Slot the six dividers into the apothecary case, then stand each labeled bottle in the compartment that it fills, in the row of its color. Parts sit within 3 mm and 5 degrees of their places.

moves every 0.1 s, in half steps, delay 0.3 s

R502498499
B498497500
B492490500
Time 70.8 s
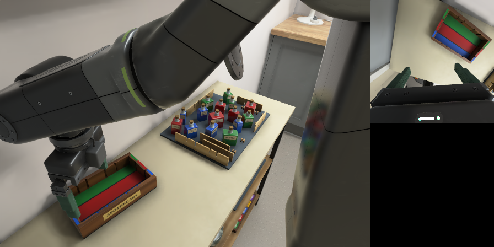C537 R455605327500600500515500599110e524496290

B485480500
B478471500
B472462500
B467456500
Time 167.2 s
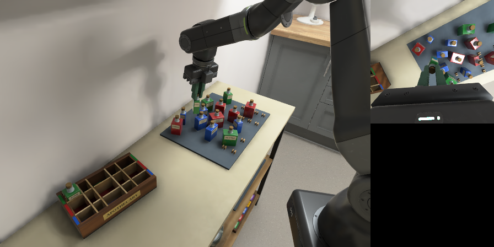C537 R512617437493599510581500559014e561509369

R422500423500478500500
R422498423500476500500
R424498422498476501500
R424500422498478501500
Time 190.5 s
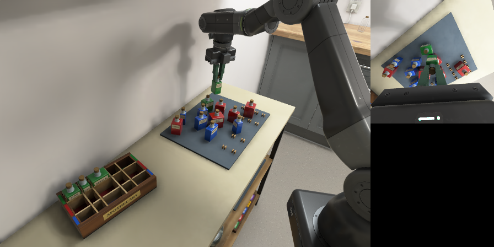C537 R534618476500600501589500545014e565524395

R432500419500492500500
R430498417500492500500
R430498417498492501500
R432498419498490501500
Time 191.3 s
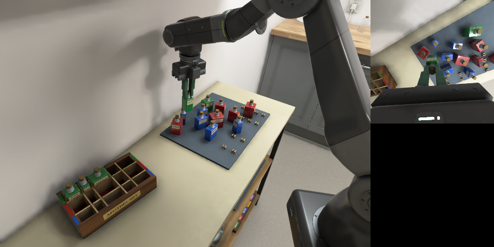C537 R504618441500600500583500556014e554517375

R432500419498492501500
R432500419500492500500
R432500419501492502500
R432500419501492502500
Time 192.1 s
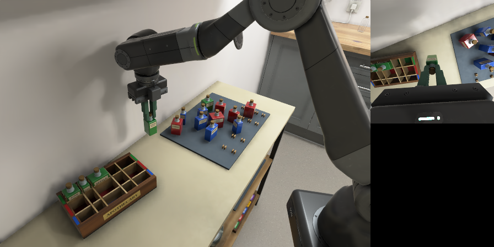C537 R473619406500600501575499566014e541518357

R440512427
R450516437498496501500
R464520455
R474524469
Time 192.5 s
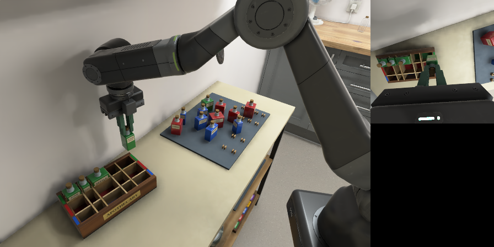C537 R458620388501600500572499570014e533523349

R488522484
R498516494
R502506499501500502500
hold
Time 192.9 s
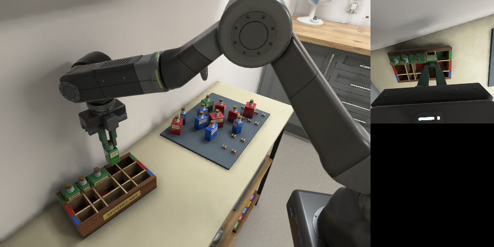C537 R449625378500600500571500571014e527528345

R503498500
hold
hold
hold
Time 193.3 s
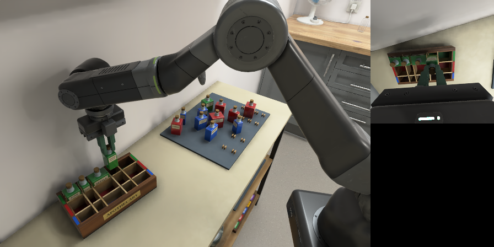C537 R448627377500600500571500571014e526528344

hold
R503498500
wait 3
R503512500
R503528500
R503542500
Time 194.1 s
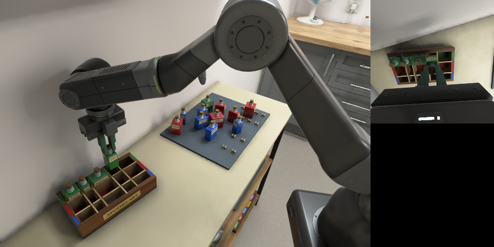C537 R449627377500600500571500571014e526528345

R502546499
R502544499
R502536499
R502524499
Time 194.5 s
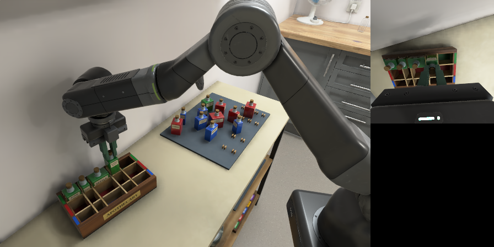C537 R449634377500600500571500571014e524531345

R502514499500500500512
R502508499
hold
hold
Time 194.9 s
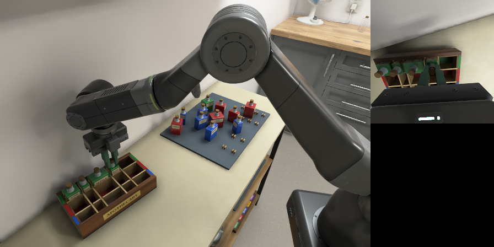C537 R449641377500600500571500571014e522534346

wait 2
R503480500
R506462505
R521450522
R537448542500502500500
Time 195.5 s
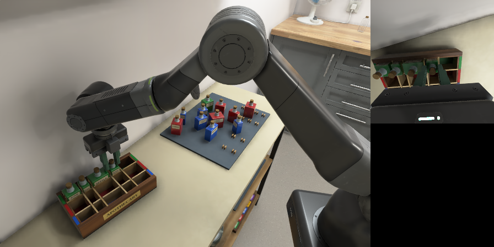C537 R449642377500600500571500571026e521535346

R551456564500504500500
R562468579500506500504
R569478586500508500500
R572486586500508500500
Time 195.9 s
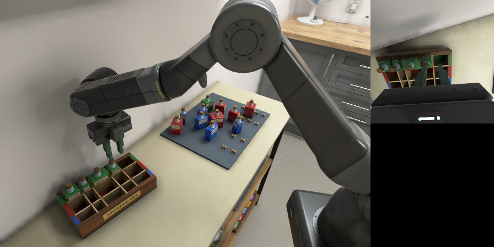C537 R453633382500600500571500570026e526529348

R571492584500510500500
R569496586502510499500
R569496586502510499500
R569496586500510500500
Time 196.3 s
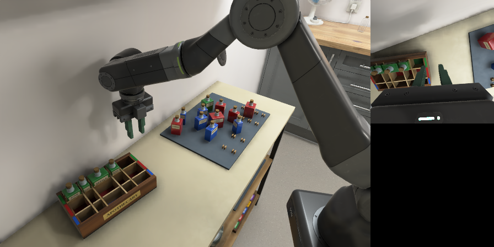C537 R467628400499600500575501567030e534523356

R569498586500510500500
R572498586502510499500
R571498584502512499500
R569496586500512500500
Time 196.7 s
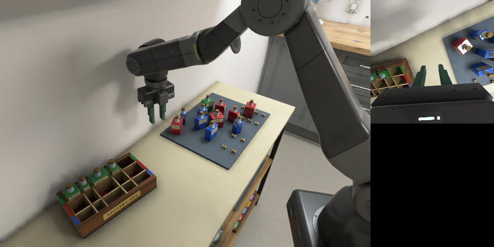C537 R482627419499600500580501561030e541521366

R569498586500510500500
R571498584502510499500
R570498583502510499500
R568500584502510499500
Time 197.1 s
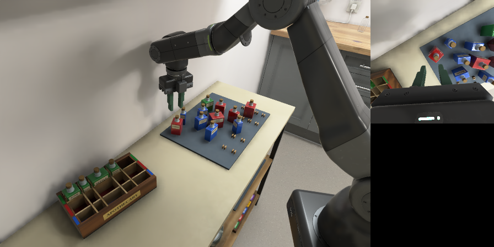C537 R499627441500600499585501553030e549523379

R569502586500508500500
R570504583500508500500
R564510575503506500500
R555514566503504500500
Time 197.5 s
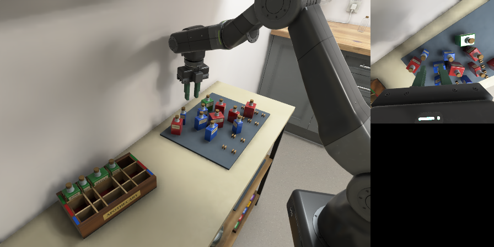C537 R513628460500600500589500547030e555527390

R543518550500504500500
R532522536
R517522520
R506518505
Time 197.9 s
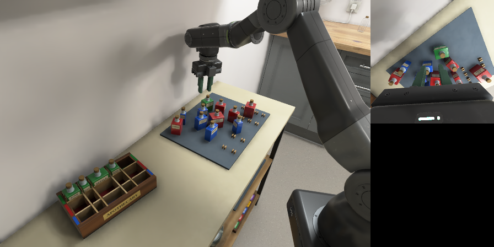C537 R525630475500600500590500543030e558532398

R502508499
hold
hold
hold
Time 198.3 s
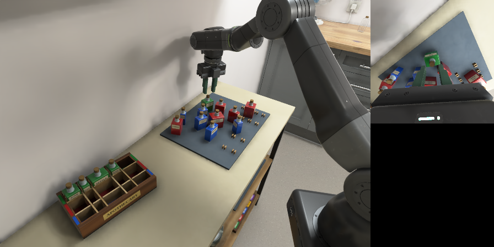C537 R529635480500600500591500542030e559536402

hold
R499498496
hold
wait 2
R502502499500488500500
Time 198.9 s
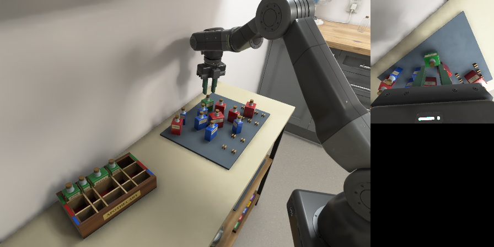C537 R529635480500600500591500542030e559536402

R501510502500476500500
R501524502500478500500
R500536500500486500500
R502532499
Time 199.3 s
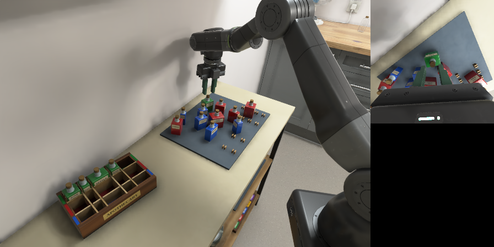C537 R529635480500600500589500545030e559536402

R502520499501498502500
R502508496
hold
hold
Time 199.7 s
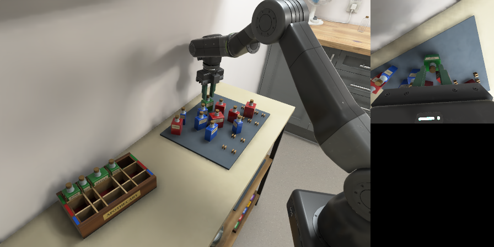C537 R529643481500600500583500555030e558540405

R502498499502500499470
hold
R502498499500500500500
hold
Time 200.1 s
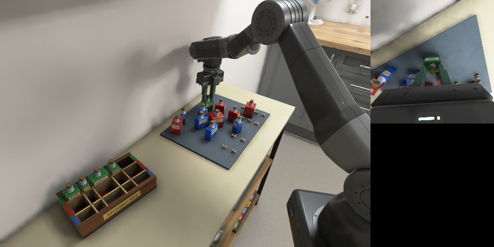C537 R529643480500600500583500556030e558540405

hold
R500498497
hold
hold
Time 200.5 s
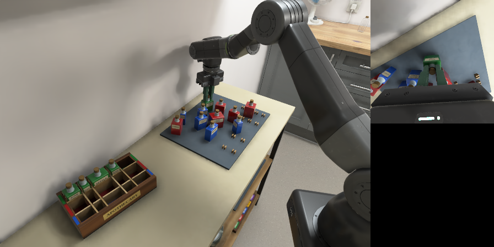C537 R529643481500600500583500556015e558540405

R500482497
R500462497
R502436496
R500418490
R493408478
R484412462
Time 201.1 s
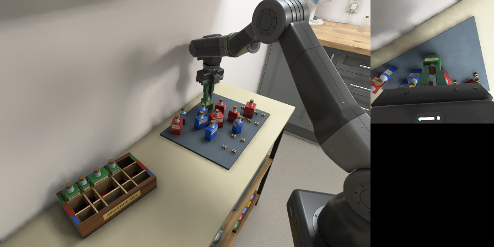C537 R529640481500600500583500556014e558538404

R474434442500498500500
R466458425500496500500
R458480411500496500500
R454494405500496500500
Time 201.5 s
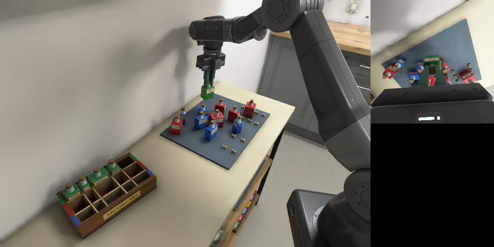C537 R526620475500600501583500556014e561526394

R451500404500496500500
R448498407500494500500
R446498408498494501500
R444500409498494501500
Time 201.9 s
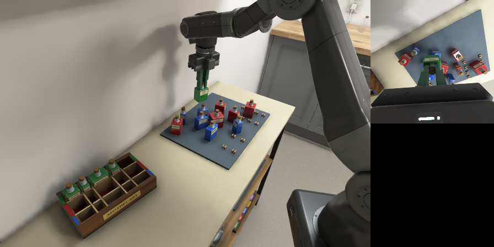C537 R518617458500600501581500558014e559520384

R441500412500494500500
R438498411500494500500
R437498412498494501500
R436498415498494501500
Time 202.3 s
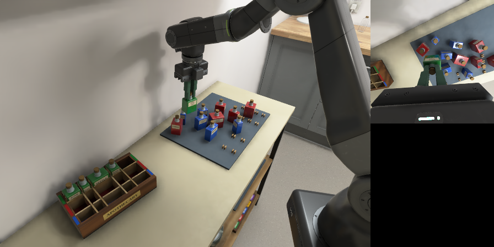C537 R504618436500600501578500562014e554514371

R433500418500494500500
R432500419500494500500
R430502420500494500500
R428502421498494501500
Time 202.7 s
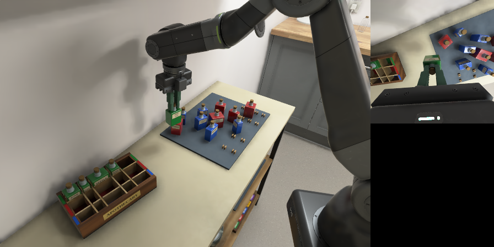C537 R492618420500600500576500565014e550514364

R425504424498494501500
R426508428
R432512436500498500500
R442514446500496500500
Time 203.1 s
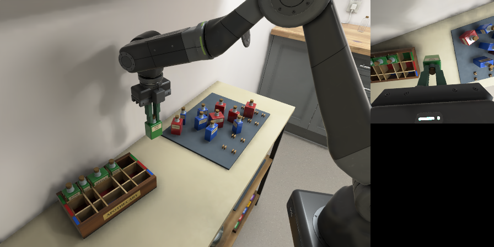C537 R476619402500600500573500568014e543516356

R457520460
R471524474
R485522486
R496516495
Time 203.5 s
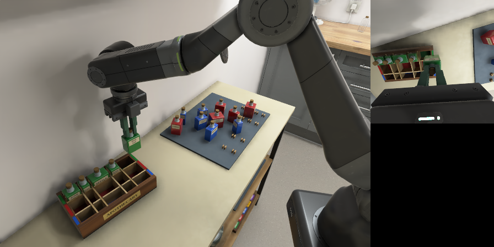C537 R461621389501600500571499570014e534521350

R502508499
hold
hold
hold
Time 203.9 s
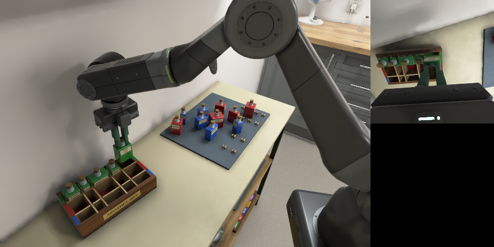C537 R456626385500600500571500571014e530525348

hold
hold
R503498500
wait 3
R502512499
R503528500501498502500
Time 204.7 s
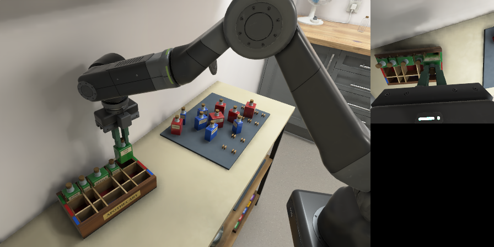C537 R457627385500600500571500571014e530525349

R503542500
R502546499
R502544499
R502536499
R502524499
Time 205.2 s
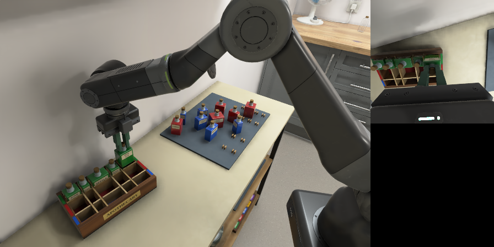C537 R457633385500600500570500571014e528527349

R502514499500500500511
R502506499
hold
hold
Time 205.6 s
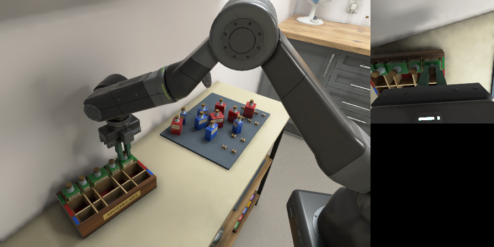C537 R457641385500600500570500571014e525531350

hold
hold
hold
hold
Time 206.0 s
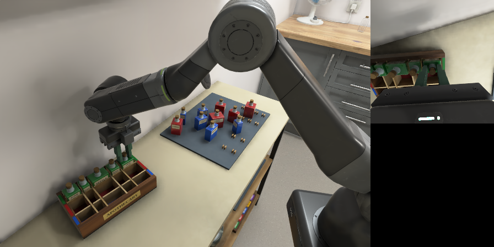C537 R457642385500600500570500571025e525531350

R503480500
R505462504500502500500
R517448520500506500500
R533446540500514500500
R548454564500526500500
R559466578500538500504
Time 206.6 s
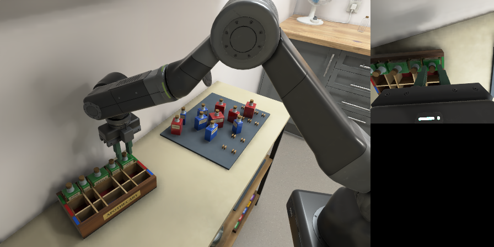C537 R457638386500600500570500571025e526529350

R565480584500546500500
R566488585500550500500
R568492587500554500500
R568496587500554500500
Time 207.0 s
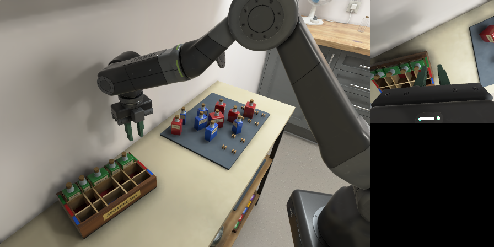C537 R466629399500600500582500557025e534523356

R566502585500552500500
R565504584502550499500
R559508576502542499500
R554514565500532500500
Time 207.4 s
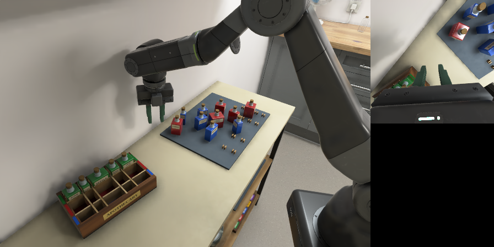C537 R482627420499600500599501516029e542522368

R542520549500520500500
R529524536502512499500
R516522518502506499500
R506518505
